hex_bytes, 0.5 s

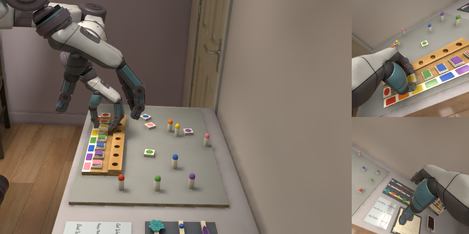R -126 333 706, 0 100 0, 100 0 7, 119, tips 21 -14 152, 30 130 154, 6 130 155. L -203 660 1251, -7 99 -11, -99 -8 -10, 28, tips 21 -31 153, 34 -79 155, 9 -80 154. Base. Camera 722, 3 44 90, 100 -8 0

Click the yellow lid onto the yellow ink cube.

80080080080080080000080080080080080080080080080082A82F8528FF70E80FE398008008007F180C7F9800800800800800800
